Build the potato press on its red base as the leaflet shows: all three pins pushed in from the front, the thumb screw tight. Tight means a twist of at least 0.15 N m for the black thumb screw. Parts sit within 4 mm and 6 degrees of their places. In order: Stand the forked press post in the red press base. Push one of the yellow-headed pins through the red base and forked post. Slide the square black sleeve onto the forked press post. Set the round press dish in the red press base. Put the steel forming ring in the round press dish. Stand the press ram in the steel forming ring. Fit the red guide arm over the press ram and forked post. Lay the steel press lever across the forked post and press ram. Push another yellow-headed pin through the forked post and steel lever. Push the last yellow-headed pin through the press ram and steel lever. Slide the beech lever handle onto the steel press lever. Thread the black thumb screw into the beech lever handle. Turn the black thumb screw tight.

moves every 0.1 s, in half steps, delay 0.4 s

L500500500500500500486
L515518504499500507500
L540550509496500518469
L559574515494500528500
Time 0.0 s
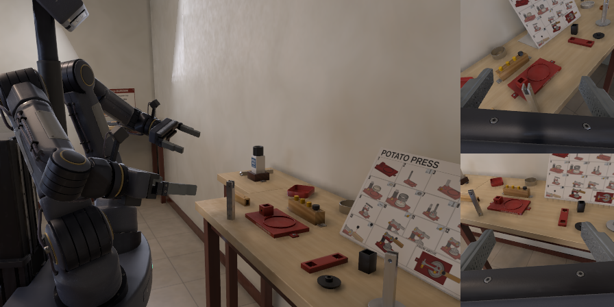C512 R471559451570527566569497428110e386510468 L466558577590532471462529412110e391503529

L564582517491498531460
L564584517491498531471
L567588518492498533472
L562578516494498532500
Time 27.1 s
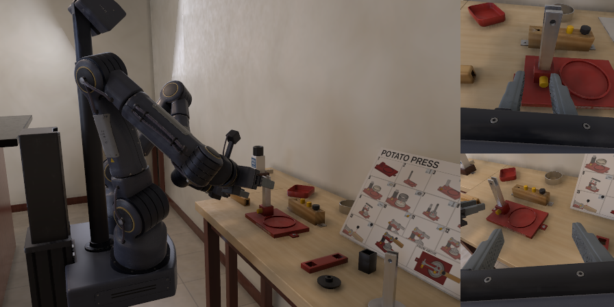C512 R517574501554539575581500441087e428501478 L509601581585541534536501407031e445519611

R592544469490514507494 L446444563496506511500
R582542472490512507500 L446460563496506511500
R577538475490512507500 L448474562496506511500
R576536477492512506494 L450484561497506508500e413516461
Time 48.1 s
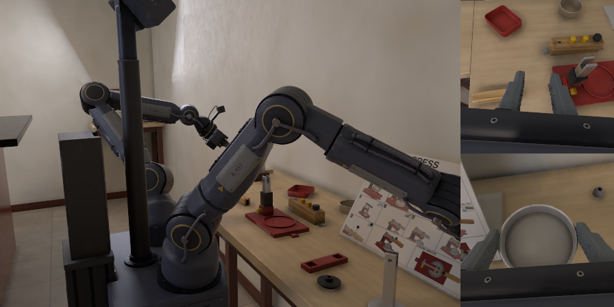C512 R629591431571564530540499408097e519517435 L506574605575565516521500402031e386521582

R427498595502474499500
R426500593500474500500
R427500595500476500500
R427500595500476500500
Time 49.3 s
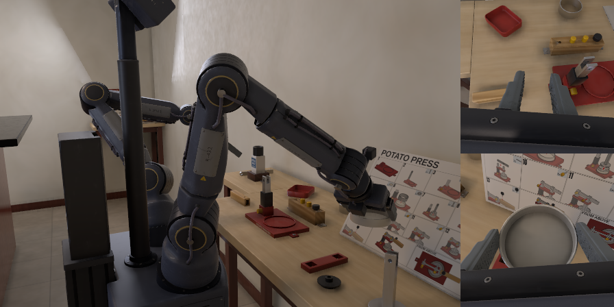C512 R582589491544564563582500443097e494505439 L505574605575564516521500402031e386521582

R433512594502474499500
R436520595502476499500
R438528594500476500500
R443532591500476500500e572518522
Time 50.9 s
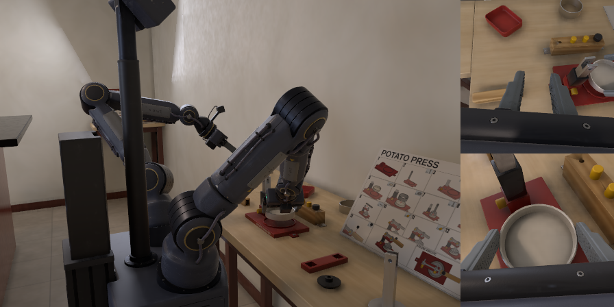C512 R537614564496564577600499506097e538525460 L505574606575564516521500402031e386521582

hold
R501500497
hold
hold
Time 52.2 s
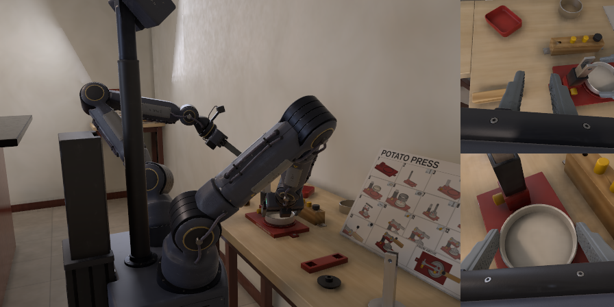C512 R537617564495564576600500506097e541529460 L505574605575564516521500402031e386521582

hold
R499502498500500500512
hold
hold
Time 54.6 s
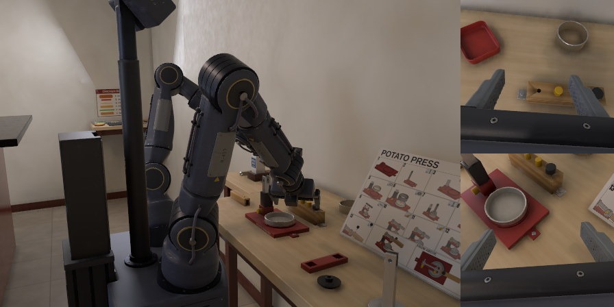C512 R548594525528564571593500463109e488505438 L557590598569565532543500410084e456508587

R528454408498536501500 L598526486502486499508
R527456411498536501500 L596528485501488497500
R524458414498534501500 L592526487501488497500
R516470438499524498500 L567516491502492499500
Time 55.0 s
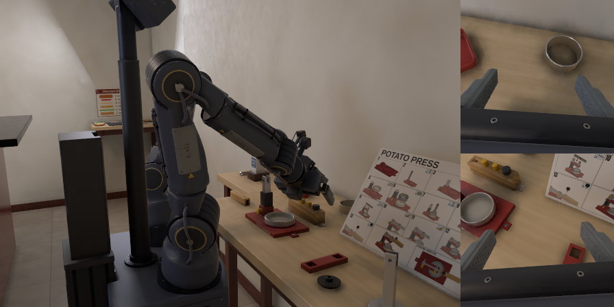C512 R554584505547564561579501439109e464504441 L579597595565565539551500414102e479517584

R506486472499510498500 L529506495
hold
hold
L498496501
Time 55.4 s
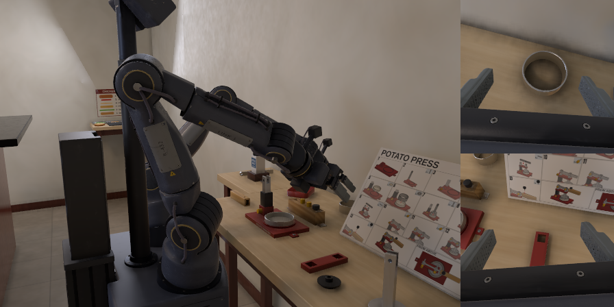C512 R560575486560565547561500421109e453505450 L599603592562565545559500419110e496529579

R498498501
hold
L500496500
hold
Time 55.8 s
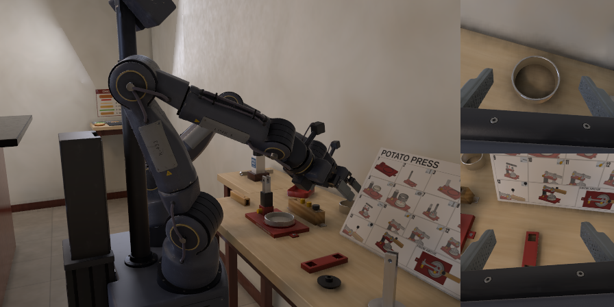C512 R560574484562564545560500420109e452505450 L601604592562564546559500419110e497530578

L498498501
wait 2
L508526507
L517552516
L522566521499498498500
L522556518
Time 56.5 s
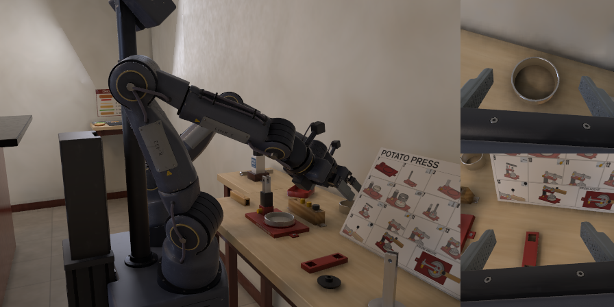C512 R560574484562564545560500420109e452505450 L601604592562564546559500419110e497530578

L519544515
L516532514
L509516509
hold
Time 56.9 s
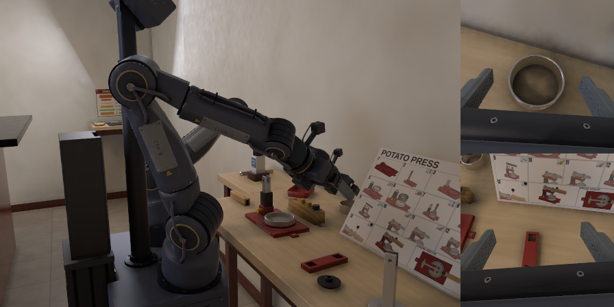C512 R560574485561565545560500420109e452505450 L605613595562564546560500420110e502536579

hold
L497498499500500500460
L497498499500500500460
L497498499500500500460
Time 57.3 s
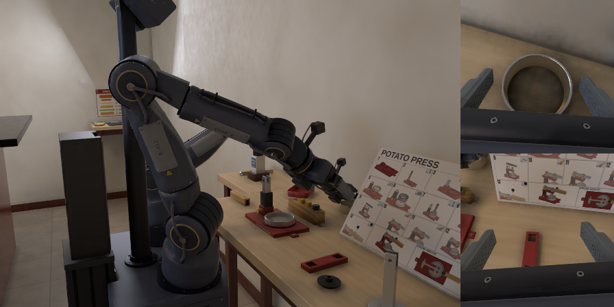C512 R560574484561564545560500420109e452505450 L609620598562564546560500420110e506542579

L497498499500500500460
L497498499500500500460
L498498501500500500490
L498498501500500500490
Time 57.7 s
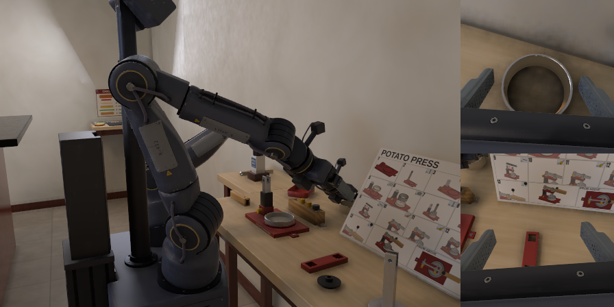C512 R560574484562564545560500420109e452505450 L609620598562564546560500420101e506542579

L498498501500500500490
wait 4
L495472498
L486446494500498500500
L462430483500496500500
L440428470500492500500e455432482
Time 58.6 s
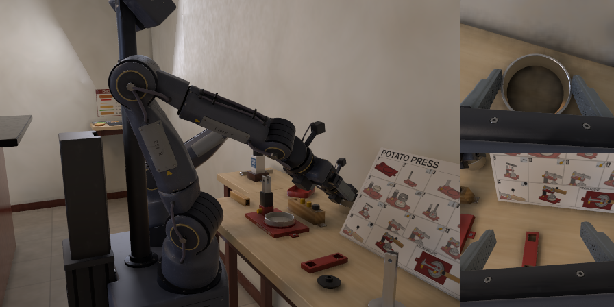C512 R560574484561564545560500420109e452505450 L609620598562564546560500420088e506542579

L426432463500490500500
L420440462500488500500
L412454459500488500500
L410472458500488500500
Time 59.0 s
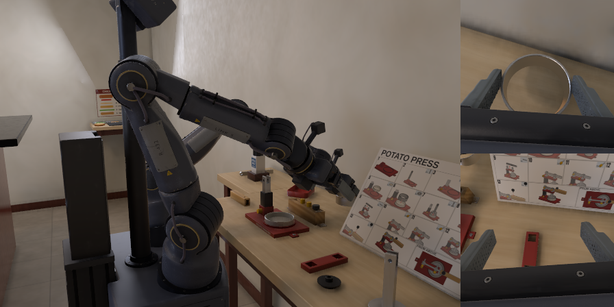C512 R560574485561564545560500420109e452505450 L603610595560564547562500421088e501536579

L403484455500488500500
L403494455500488500500
L403498455500488500500
L403502455500490500500
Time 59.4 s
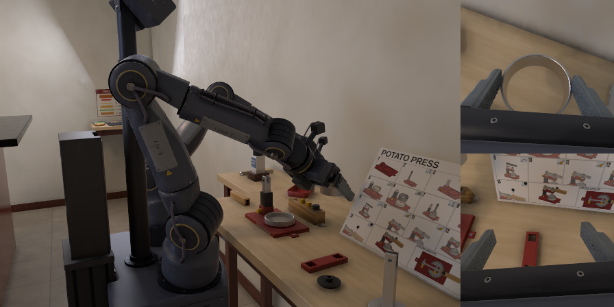C512 R560574484561565545560500420109e452504450 L586599587557564552568500426088e490522575

L402508453500490500500
L405516454500488500500
L409526456500488500500
L415534460500490500500
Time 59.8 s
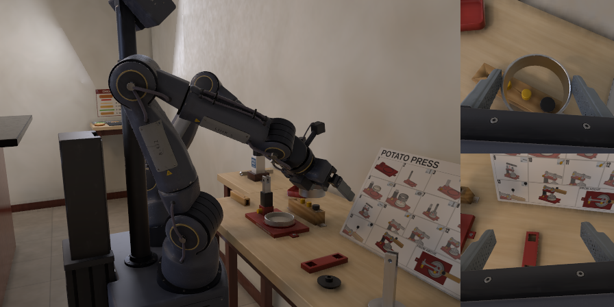C512 R560574484561565545560500420109e452504450 L563598576552564556574499433088e477512570

L436542470500492500500
L459546480
L482530491
L492512497
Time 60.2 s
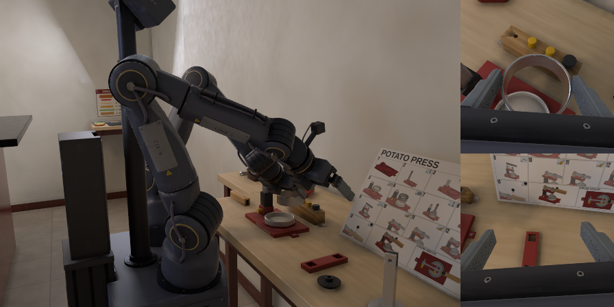C512 R560574484561565545560500420109e453504450 L544603566548564560579499439088e474509565

L496500500500498500500
hold
hold
hold
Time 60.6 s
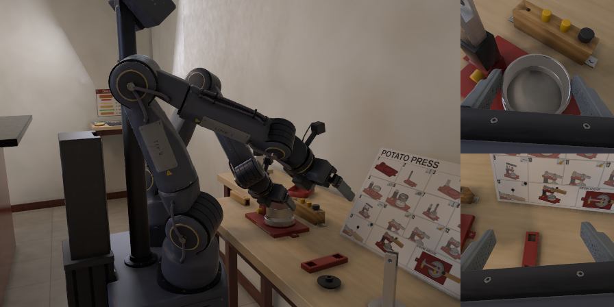C512 R560574484561564545560500420109e453504450 L539610564546564561580499440088e477510562

hold
hold
L497500499
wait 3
L498504501
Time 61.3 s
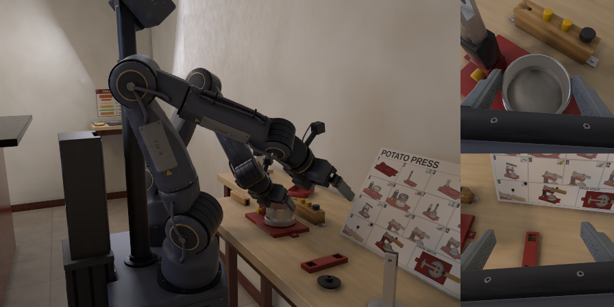C512 R560574484561564545560500420109e453504450 L539610564546564562581499441088e477511562

L499512503501500502500
L499514503
L498512501
hold
hold
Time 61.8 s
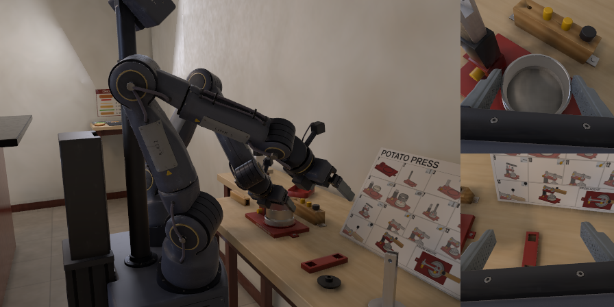C512 R560574484562564545560500420109e453504450 L539611564546564562581499441088e478511561

hold
L497504499
L497508499
L497510499
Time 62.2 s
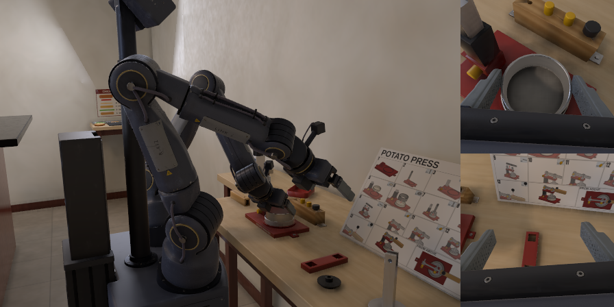C512 R560574484561564545560500420109e453504450 L539613564545564562581500441088e480512561

L497510499
hold
L498500501
hold
hold
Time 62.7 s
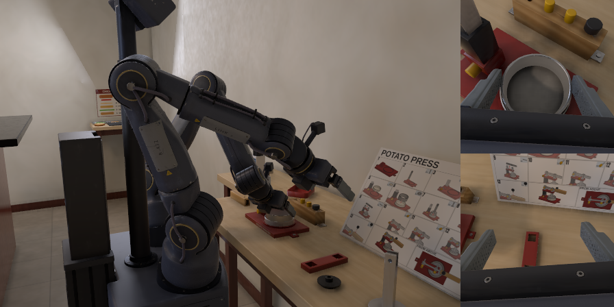C512 R560574484561564545560500420109e453504450 L539615564545564562581500441088e481513560

L498500501500500500513
hold
hold
hold
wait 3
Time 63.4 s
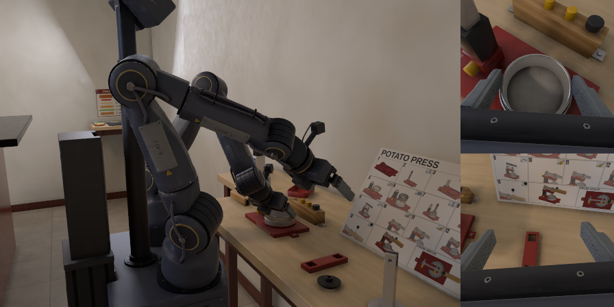C512 R560574484562564545560500420109e453504450 L539616564545564562581500441088e482513560

hold
L487478487
L476454474
L467438479500504500500
L462434496500512500500
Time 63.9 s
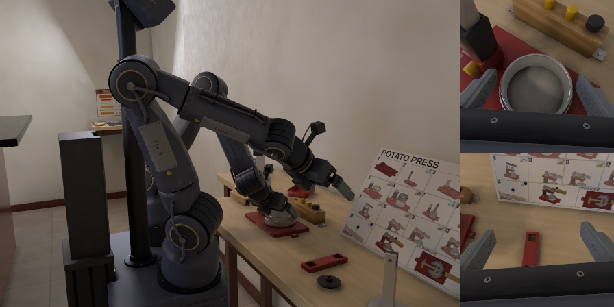C512 R560574484561564545560500420109e453504450 L539616564545564562581500441101e482513560

L462434528500520500500
L461434556500526500500
L460436567500530500500
L457436571500532500500
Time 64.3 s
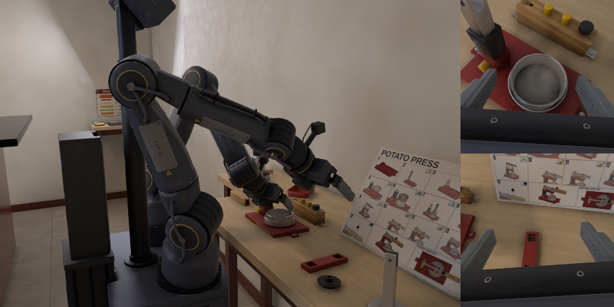C512 R560574484561564545560500420109e453504450 L533604560548564560578500437101e470507563

L459442570500532500500
L457448571500532500500
L455454572501530502500
L455458574501530502500e354550508
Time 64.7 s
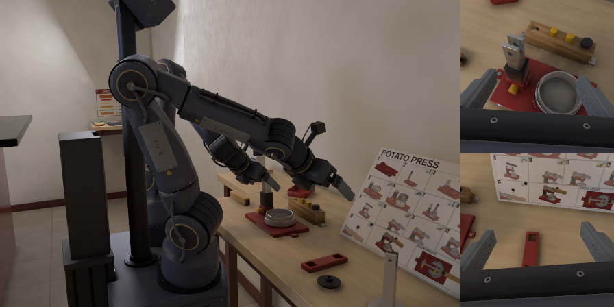C512 R560574485561564546560500420109e453504450 L525592572558564549565500424101e449503576

L455460576500532500500e370566523
L455466576502530499500e390580544
L460474567502526499500e415582549
L466480557501524502500
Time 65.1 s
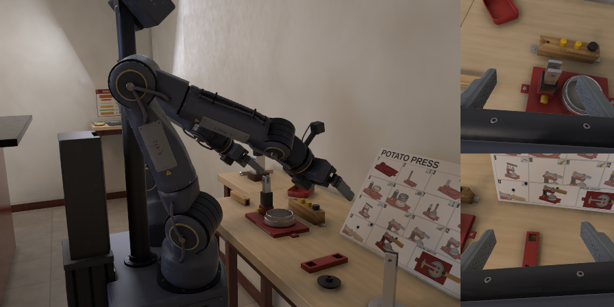C512 R560574484561564546560500420109e453504450 L515580589569565533543500410101e405510584

L477490534501516502500
L491496513
hold
hold
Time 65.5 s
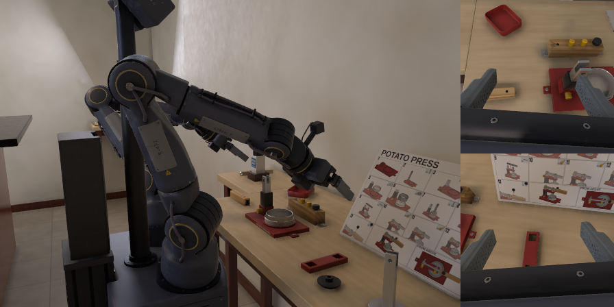C512 R560574485561564545560500420109e453504450 L506574604575564518523499403101e385528594

hold
hold
hold
L501500497
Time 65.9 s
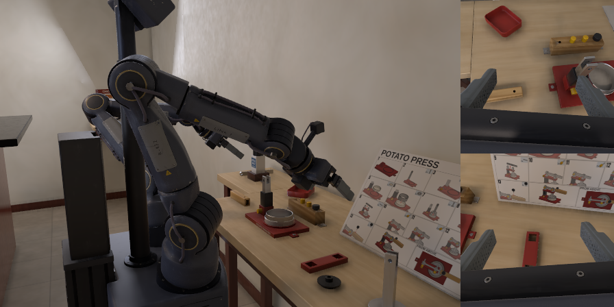C512 R560574485562564545560500420109e453504450 L505574606575564516521500402101e384530596

hold
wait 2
R504498498502502499500
R514492497503508496500e504496509
R531484495504514491500e510494515
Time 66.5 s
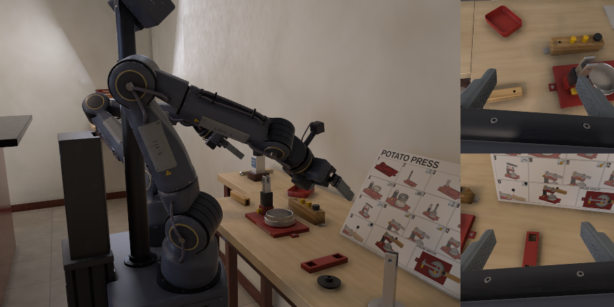C512 R560574485562564545560500420109e452504450 L506574605575564516521500402101e384530595

R550476488506522486500e516494514
R563470479509532482500e521492512
R571468467509540482500e527490513
R570472452509548482500e531490513
R564480436509556487500e533492512
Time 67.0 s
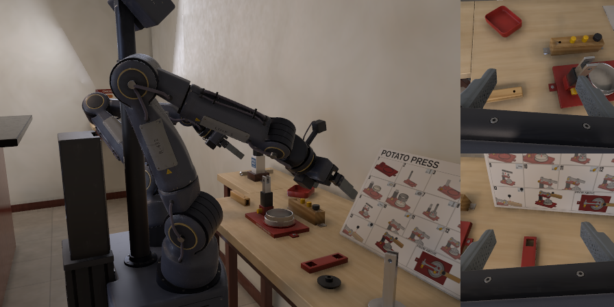C512 R565571484568560542553499415109e455503452 L505574605575564516521500402101e384530595

R550492421507560492500e534494510
R536504412507564496500
R514526403505570506500
R494536411504564513500e535496503
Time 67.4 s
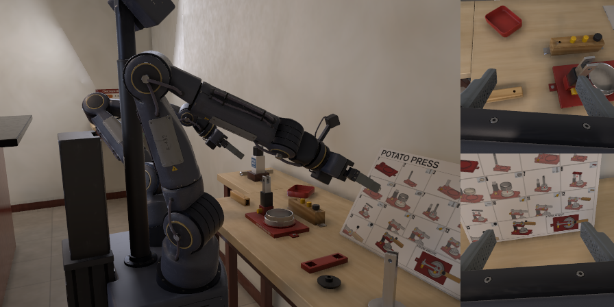C512 R578566478583550525529500404109e460502455 L506574605575564516521500402101e384530595

R477540427505554518500e530496503
R466542441505548520500e527496500
R464538455505540520500e523498497
R466532468503530519500e519500497
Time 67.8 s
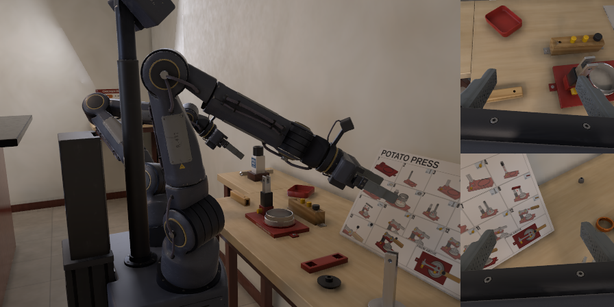C512 R585568458585549482477504403109e469500456 L506574605575565516521500402101e384530595

R475520481502518513500e510500497
R487510491e505500497
Re502500499
hold
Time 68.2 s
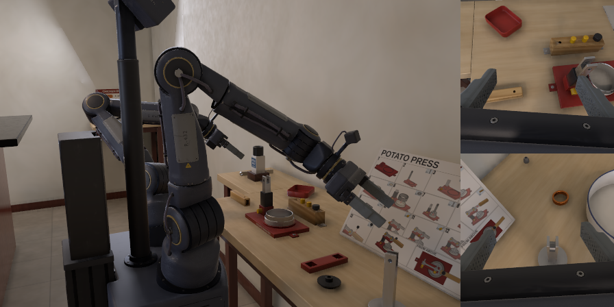C512 R579576447569560460449503414109e473500456 L506574605575564516521500402101e384530595

hold
R500514500500500500481
R500530500500500500460
R501540497500500500460
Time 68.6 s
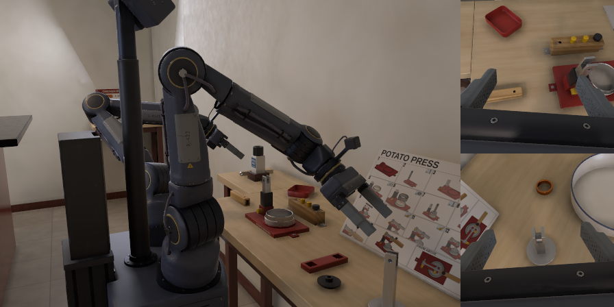C512 R576579444562564455442500419109e475500456 L506574605575565516521500402101e384530595

R499544498500500500460
R499540498500500500460e545514446
R500532500500500500461e540518442
R500516500
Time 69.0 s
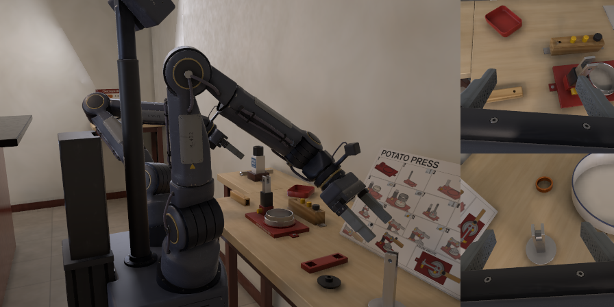C512 R576583444562564455442500419109e477500454 L506574605575565516521500402101e384530595

hold
R498500501
hold
hold
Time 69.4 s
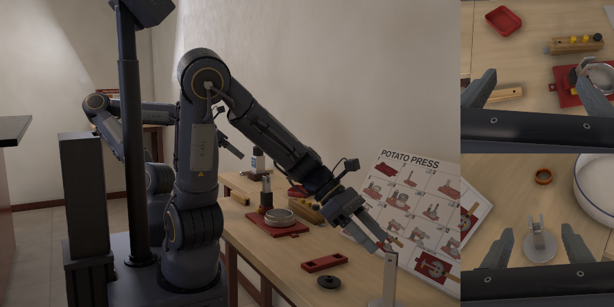C512 R576591444562564455442500419053e486503443 L506574605575565516521500402101e384530595

hold
R507520492e537528436
R517542485e571556393
R524558481
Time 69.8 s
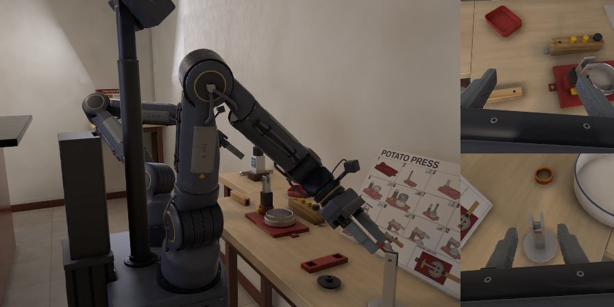C512 R576592444562564455442500419050e488504441 L506574605575565516521500402101e384530595

R525558483
R522552487
R520540486
R514524488
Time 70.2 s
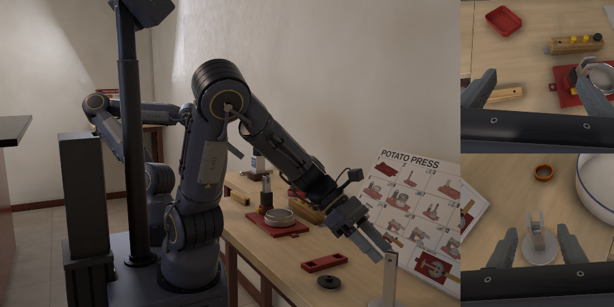C512 R579599442562564455442500419050e499513424 L506574605575565516521500402101e384530596

hold
hold
hold
R497500499502500499460
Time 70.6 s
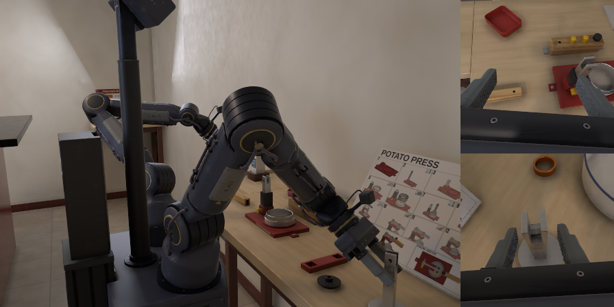C512 R584608439562564455442500419050e508521417 L506574605575565516521500402101e384530595

R497500499502500499460
R500498500500500500460
R500498500
hold
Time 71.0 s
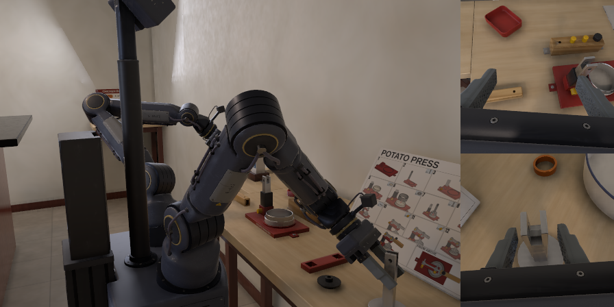C512 R584608439562564455442500419050e509523416 L506574605575565516521500402101e384530595

R497500499500500500462
hold
hold
hold
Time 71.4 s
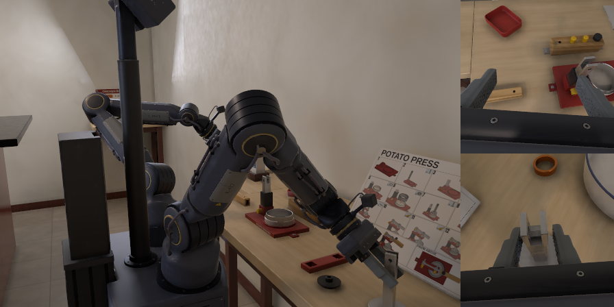C512 R584608439562564455442500419031e509523416 L506574605575565516521500402101e384530595

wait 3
R497474508500496500500
R493452521500488500500e450454530
R486450552500470500500e435444544
R478462581500454500500e429440560
R475472589499448498500e427436586
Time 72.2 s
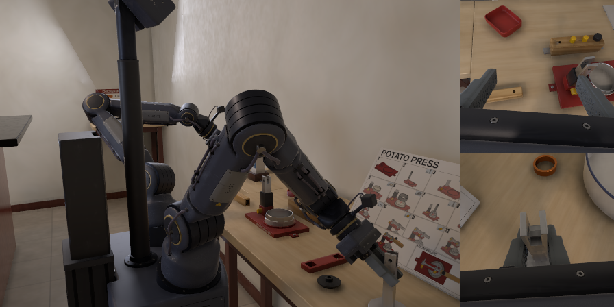C512 R584608439562564456442500419022e509523416 L506574605575565516521500402101e384530595

R475480584499450498500e424434625
R474484587500450500500e426446638
R471478598500444500500e428466606
R465478600500442500500e441488548
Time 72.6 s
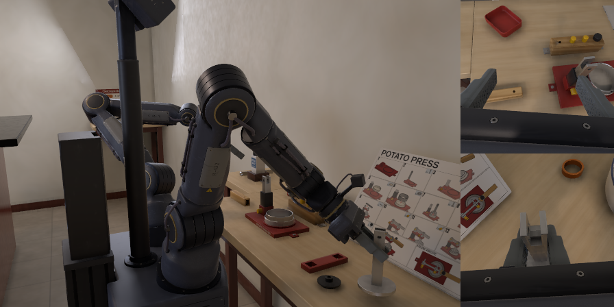C512 R581599452572564473464500407022e497512426 L506574605575565516521500402101e384530595

R464478601501440502500
R464478603500440500500
R467480599502442499500
R465484600502442499500
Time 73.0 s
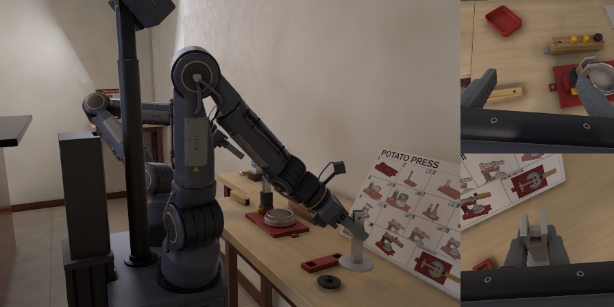C512 R575595472577564502503500400022e482501450 L506574606575565516521500402101e384530595

R468486588500448500500
R467488586500450500500
R465490591502448499500
R460490598502444499500
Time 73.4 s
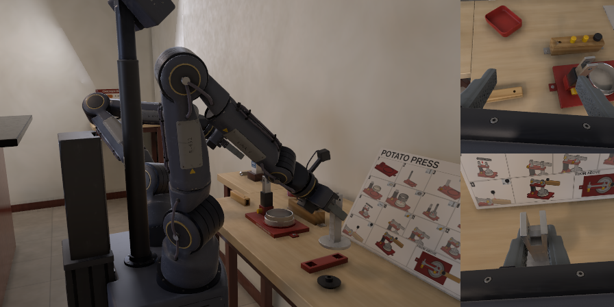C512 R566591496566564538550500413022e477502443 L506574605575565516521500402101e384530595

R458490599502440499500
R455492601502440499500
R455494601502440499500
R454496599500438500500
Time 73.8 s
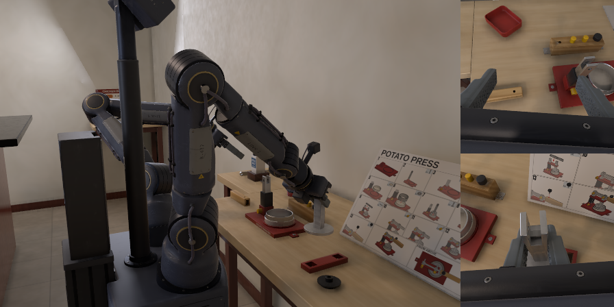C512 R560590513550564558576501435022e483504438 L506574605575565516521500402101e384530596

R455498597500438500500
R455500594502442499500
R454498595502440499500
R454500590500440500500
